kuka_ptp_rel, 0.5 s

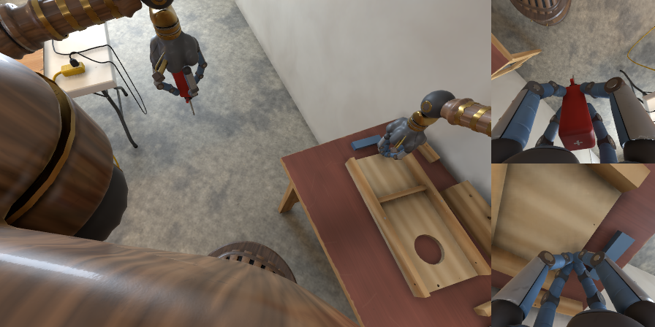R joints 38 82 -121 74 90 -58 13, 754 -306 46, 0 -1 -100, 91 42 0, 3, tips 0 -11 179, 12 0 179, 0 12 179, -11 0 179. L joints 82 83 -88 129 84 -97 14, 508 415 334, 2 3 -100, -85 53 0, 47, tips 0 32 178, 27 -5 176, -8 -35 178, -40 5 179. Torso joints 453. Base. Camera 94 27 876, 41 18 -90, 41 -91 0

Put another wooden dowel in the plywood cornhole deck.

R: PTP_REL {A1 -0.37, A2 -0.95, A3 0.00, A4 -1.28, A5 -0.25, A6 0.20, A7 -0.58}
R: GRIP(0.0)
R: SET_thumb({thumb_x 0.0, thumb_y 23.5, thumb_z -17.0})
R: SET_index({index_x -31.5, index_y 0.7, index_z -28.1})
R: SET_middle({middle_x -0.2, middle_y -32.4, middle_z -27.8})
R: SET_ring({ring_x 32.0, ring_y 0.5, ring_z -28.0})
L: PTP_REL {A1 -0.11, A2 0.00, A3 -0.01, A4 -0.11, A5 0.00, A6 -0.01, A7 0.00}
L: GRIP(31.7)
